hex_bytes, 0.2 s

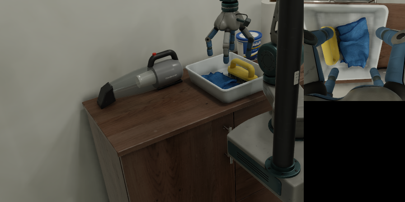R 223 533 1273, -5 100 -4, -95 -3 32, 121, tips 0 -69 158, 70 0 158, 0 71 158, -71 0 158. Camera 694, -6 48 87, 99 13 0

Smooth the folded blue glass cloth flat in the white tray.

7D683789C7DB8457FB5F480085A8007AA8008008007AA800857800800
